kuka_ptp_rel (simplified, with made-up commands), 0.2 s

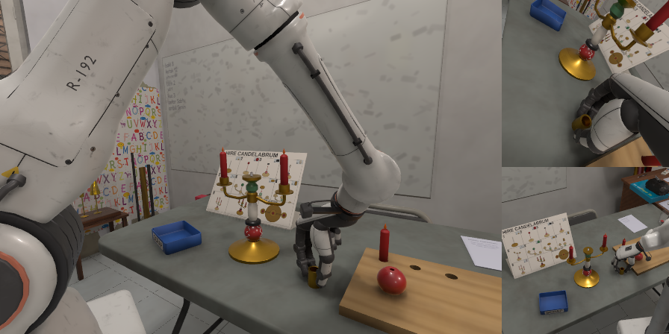R joints 9 24 114 37 57 -135, 558 54 32, 0 0 -100, 31 95 0, 26, tips 21 42 177, 34 89 178, 10 88 177, -14 61 79, -31 60 72. Torso joints 419. Base. Camera 127 -311 378, 57 81 -16, 81 -58 -3

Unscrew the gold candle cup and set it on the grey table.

PTP_REL {A1 0.03, A2 -1.86, A3 -0.08, A4 -1.62, A5 1.31, A6 1.75}
GRIP(37.3)
SET_thumb({thumb_x 0.0, thumb_y -6.7, thumb_z -0.5})
SET_index({index_x 0.0, index_y 7.5, index_z 0.0})
SET_middle({middle_x 0.0, middle_y 7.2, middle_z 0.1})
SET_ring({ring_x 0.5, ring_y -2.2, ring_z 2.6})
SET_little({little_x -0.1, little_y -2.5, little_z 3.0})
